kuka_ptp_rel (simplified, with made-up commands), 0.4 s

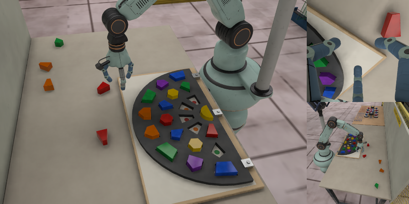R joints -10 24 96 -1 55 96, 498 87 77, -1 0 -100, 8 -100 0, 69, tips 0 -43 146, 37 21 147, -37 21 147. Torso joints 308. Base. Camera 583 918 742, -19 -70 -69, -97 24 2

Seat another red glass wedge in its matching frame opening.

PTP_REL {A1 4.96, A2 8.30, A3 -10.99, A4 0.79, A5 2.63, A6 -10.36}
GRIP(68.9)
